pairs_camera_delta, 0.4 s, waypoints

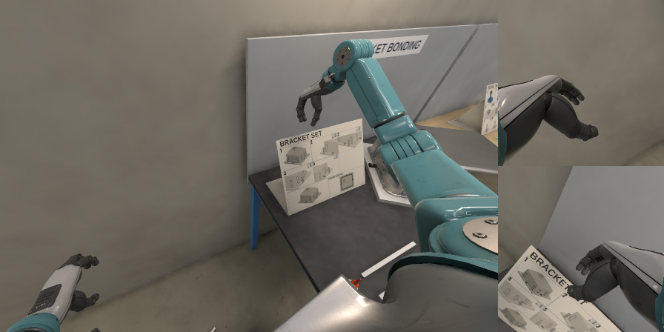R 207 -161 627, 6 82 57, -48 -47 74, 35, tips 15 22 124, 21 72 125, 4 72 125. L -378 276 429, -17 44 88, 39 85 -35, 60, tips 15 -9 125, 21 -84 126, 4 -84 125. Base. Head -30 42. Camera 1400, 0 -74 -67

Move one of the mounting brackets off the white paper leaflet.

R: position x=+73 y=-22 z=+45 rotation rx=-4.1 ry=+7.0 rz=-3.7 grip=+1 thumb thumb_x=+0 thumb_y=+0 thumb_z=+0 index index_x=+0 index_y=+0 index_z=+0 middle middle_x=+0 middle_y=+0 middle_z=+0 | L: position x=+0 y=+0 z=+0 grip=+1 thumb thumb_x=+0 thumb_y=+0 thumb_z=+0 index index_x=+0 index_y=+0 index_z=+0 middle middle_x=+0 middle_y=+0 middle_z=+0 | base forward=+0 left=+0 turn_left=+0.0 | head pan=+0.1 tilt=+0.0
